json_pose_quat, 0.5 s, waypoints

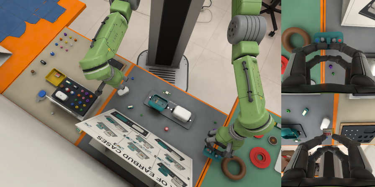R 420 -234 125, -27 13 -95, -42 -91 -1, 13, tips 18 -12 146, 18 18 146, -18 5 145, -18 -5 145. L 651 197 64, 28 -14 -95, -43 -90 0, 4, tips 19 10 131, 18 -10 131, -18 -6 130, -18 6 130. Base. Camera 741 -102 853, -35 -4 -94, -11 99 0
{"right": {"position": [0.420, -0.234, 0.125], "rotation": [0.037, -0.965, 0.214, 0.147], "gripper": 0.013, "thumb": [0.018, -0.012, 0.146], "index": [0.018, 0.018, 0.146], "middle": [-0.018, 0.005, 0.145], "ring": [-0.018, -0.005, 0.145]}, "left": {"position": [0.651, 0.197, 0.064], "rotation": [0.037, 0.964, -0.215, 0.153], "gripper": 0.004, "thumb": [0.019, 0.010, 0.131], "index": [0.018, -0.010, 0.131], "middle": [-0.018, -0.006, 0.130], "ring": [-0.018, 0.006, 0.130]}, "base": [0.000, 0.000, 0.000]}

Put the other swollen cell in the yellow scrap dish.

{"right": {"position": [0.398, -0.430, 0.122], "rotation": [0.035, -0.964, 0.212, 0.155], "gripper": 0.000, "thumb": [0.018, 0.009, 0.135], "index": [0.018, -0.012, 0.130], "middle": [-0.018, -0.021, 0.128], "ring": [-0.018, 0.021, 0.129]}, "left": {"position": [0.651, 0.196, 0.064], "rotation": [0.036, 0.964, -0.215, 0.153], "gripper": 0.000, "thumb": [0.019, 0.007, 0.129], "index": [0.021, -0.004, 0.127], "middle": [-0.018, -0.002, 0.128], "ring": [-0.018, 0.002, 0.127]}}
